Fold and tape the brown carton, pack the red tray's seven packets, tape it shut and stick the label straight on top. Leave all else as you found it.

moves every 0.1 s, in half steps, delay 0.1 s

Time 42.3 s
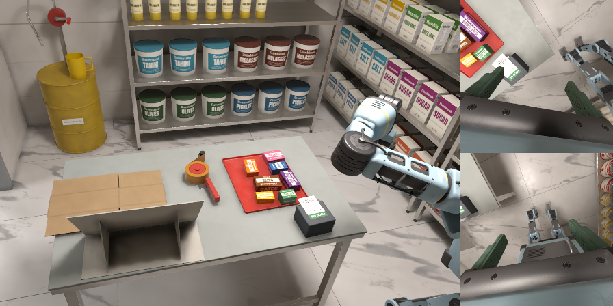C538 R726665502501600500599499516110e793641521 L643700506500600500581500441110e597648444

B506482500
B506483500
B505485501
B504486501
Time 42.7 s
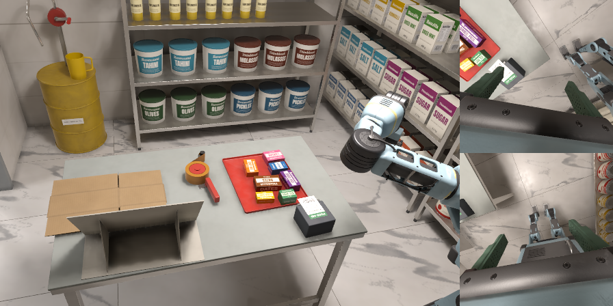C538 R733665506501600500599499516110e800641525 L649700510500600500581500442110e604648447

B504488500
B504490500
B503491500
B502492501
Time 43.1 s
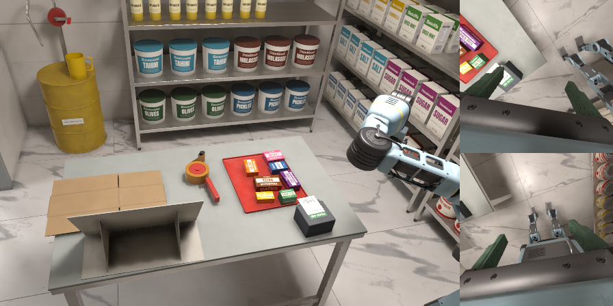C538 R737665508501600500599499516110e804641527 L654700512500600500581500442110e609648449

B502494500
B502496500
hold
hold
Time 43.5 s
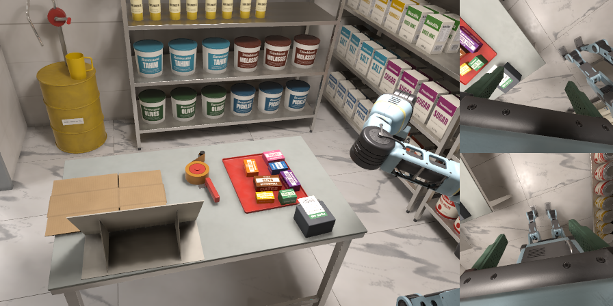C538 R739665509501600500599499516110e806641528 L656700513500600500581500442110e610648450

B503499502
B508497506
B515495510
B521493513
